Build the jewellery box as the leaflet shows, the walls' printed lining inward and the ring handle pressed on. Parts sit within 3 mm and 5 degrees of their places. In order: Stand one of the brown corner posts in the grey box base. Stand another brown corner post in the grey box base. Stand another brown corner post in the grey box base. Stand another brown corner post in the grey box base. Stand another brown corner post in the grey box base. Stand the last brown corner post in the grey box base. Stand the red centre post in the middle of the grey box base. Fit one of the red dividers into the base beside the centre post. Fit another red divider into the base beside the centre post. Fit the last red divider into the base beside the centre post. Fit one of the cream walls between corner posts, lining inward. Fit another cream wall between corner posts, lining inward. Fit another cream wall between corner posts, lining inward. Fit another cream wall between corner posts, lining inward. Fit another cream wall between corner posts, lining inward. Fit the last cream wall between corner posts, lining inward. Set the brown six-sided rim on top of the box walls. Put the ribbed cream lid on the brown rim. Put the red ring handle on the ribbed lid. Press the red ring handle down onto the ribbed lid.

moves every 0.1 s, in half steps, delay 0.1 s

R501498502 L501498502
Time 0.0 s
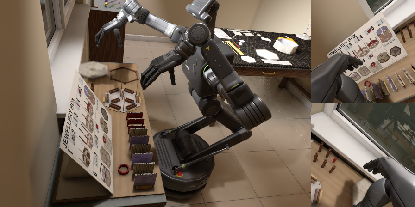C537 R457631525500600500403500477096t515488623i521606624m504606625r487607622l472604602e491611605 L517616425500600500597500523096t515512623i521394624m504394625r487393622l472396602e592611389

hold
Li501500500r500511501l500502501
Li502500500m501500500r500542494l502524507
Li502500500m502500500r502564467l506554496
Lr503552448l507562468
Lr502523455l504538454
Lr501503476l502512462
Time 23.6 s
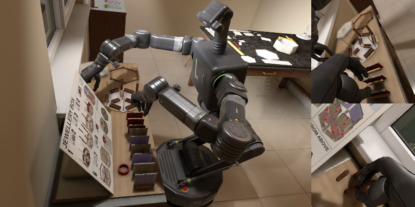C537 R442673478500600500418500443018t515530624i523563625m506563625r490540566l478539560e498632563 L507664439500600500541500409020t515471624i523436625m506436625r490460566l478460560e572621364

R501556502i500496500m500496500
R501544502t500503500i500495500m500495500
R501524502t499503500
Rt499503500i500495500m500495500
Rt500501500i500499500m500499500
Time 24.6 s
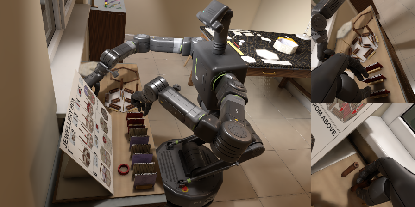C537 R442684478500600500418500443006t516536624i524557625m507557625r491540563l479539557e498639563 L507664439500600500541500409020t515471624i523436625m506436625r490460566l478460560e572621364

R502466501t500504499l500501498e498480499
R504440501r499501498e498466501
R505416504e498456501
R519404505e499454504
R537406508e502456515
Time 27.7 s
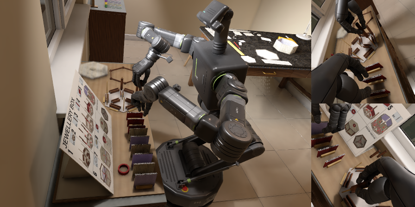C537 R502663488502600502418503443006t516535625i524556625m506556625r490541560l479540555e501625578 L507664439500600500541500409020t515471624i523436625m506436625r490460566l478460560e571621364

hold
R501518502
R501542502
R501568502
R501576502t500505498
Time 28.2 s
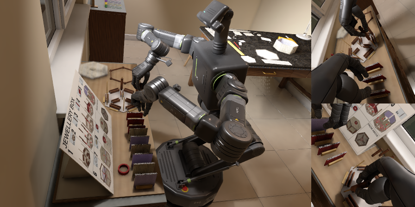C537 R502668488502600502418503443006t516535625i524556625m506556625r490541560l479540555e501627578 L507664439500600500541500409020t515471624i523436625m506436625r490460566l478460560e571621364

R502572501
R502558501t500504498i499498499m500499499e503530503
R502536501t500501500i500499500m500499500
R501516502t500500501i500501500m500501500
Rt500499500i500501500m500501500
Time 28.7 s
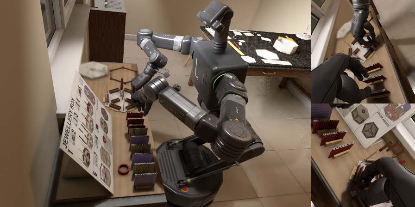C537 R502683488502600502418503443007t516534625i524556626m506556626r490541560l479540555e502636579 L507664440500600500541500409020t515471624i523436625m506436625r490460566l478460560e571621364

Rt500498500i500502500m500502500
Rt500497500i500503500m500503500
Rt500495500i500506500m500507500r500500501l500500501
Rt500491500i500511500m500511500r500500502l500500502
Ri500510500m500510500r500500503
Rl500500502
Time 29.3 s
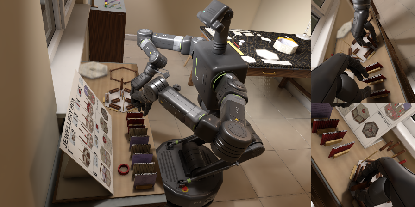C537 R502683488502600502418503443020t515529625i524563625m506563625r490541561l478540556e502637579 L507664439500600500541500409020t515471624i523436625m506436625r490460566l478460560e571621364

Rr500500502l500500502
Rr500500502
R499488502t500505500i500495500m500495500r500499503l501499502
R501470502
R499444502t500502500i500498500m500498500
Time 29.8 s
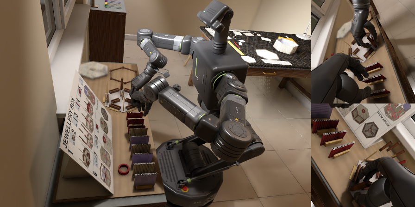C537 R502682488502600502418503443027t515526625i524568625m506567625r490540566l479540559e502636579 L507664440500600500541500409020t515471624i523436625m506436625r490460566l478460560e571621364

R500416500t500506498i499498499m500498499r500500499l500500499
R479414492500496500500t500501500i500499500m500499500r500501500l500499500
R444440478500488500500l500500501
R411474469500484500500l500500501e496488491
R396494463498482501500e495500482
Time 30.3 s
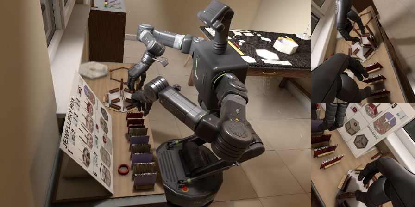C537 R495666485502600502420503439020t515529625i524565625m506564625r490541566l479539560e501628578 L507664439500600500541500409020t515471624i523436625m506436625r490460566l478460560e571621364

R392502462498482501500
R391506460498480501500
R391508460497480503500r500499500
R393508460497480503500
R392508462497482503500
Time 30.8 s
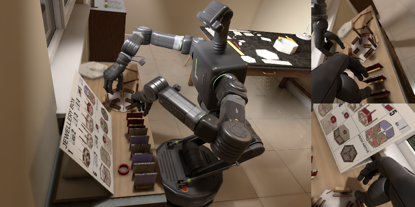C537 R468667475501600501431502427021t515529625i524565625m506564625r490540566l478539560e499630571 L507664439500600500541500409020t515471624i523436625m506436625r490460566l478460560e571621364

R392508462497482503500e489506433
R408508466499484504500e493502434
R432504475499488502500
R460502487
R483500495498498501500
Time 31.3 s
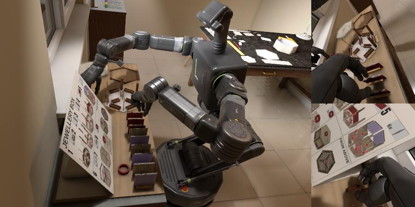C537 R446669467501600501441501419021t515529625i524565625m506564625r490540566l478539560e497631556 L507664439500600500541500409020t515471624i523436625m506436625r490460566l478460560e571621364

hold
hold
hold
R502514501
R502530501502498501500t500504500i500497500m500497500
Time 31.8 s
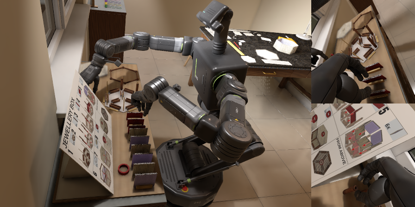C537 R444670467500600500441500419021t515529625i524565625m506564625r490540566l478539560e497632554 L507664439500600500541500409020t515471624i523436625m506436625r490460566l478460560e571621364

R502550501t500506500i500495500m500495500
R502558501t500506500i500495500m500495500
R502556501t500506500i500494500m500495500
R502542501t500506500i500494500m500495500
R501524502t500501500i500494500m500497500
